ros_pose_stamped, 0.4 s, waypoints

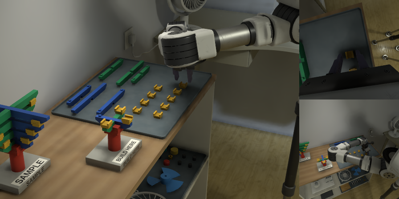R 531 -293 45, -14 -35 -93, -92 38 0, 40. Base. Camera 647 1374 814, 0 -89 -46, -100 -1 1
pose: {position: {x: 0.5309, y: -0.2927, z: 0.0447}, orientation: {x: 0.545, y: -0.816, z: 0.106, w: 0.159}}
gripper: {position: 0.0401}
base: {forward: 0.0000, left: 0.0000, turn_left: 0.000}

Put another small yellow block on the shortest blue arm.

pose: {position: {x: 0.5310, y: -0.2926, z: 0.0219}, orientation: {x: 0.542, y: -0.818, z: 0.108, w: 0.158}}
